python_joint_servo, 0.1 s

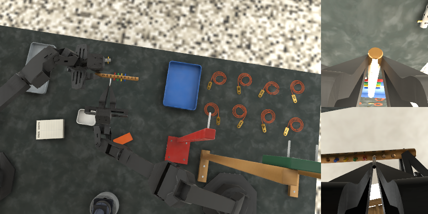R joints 70 48 76 -100 71 132, 436 17 111, 100 3 -4, -2 99 12, 4. L joints 38 37 59 20 69 -56, 481 62 118, 3 -42 -91, 100 2 2, 13. Camera 247 -185 965, 16 1 -99, 9 -100 0
right.servo_j([1.227, 0.832, 1.327, -1.749, 1.241, 2.299])
right.gripper.move(0.004)
left.servo_j([0.661, 0.643, 1.023, 0.341, 1.201, -0.977])
left.gripper.move(0.013)

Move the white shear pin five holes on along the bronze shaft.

right.servo_j([1.224, 0.836, 1.318, -1.750, 1.237, 2.294])
right.gripper.move(0.003)
left.gripper.move(0.009)
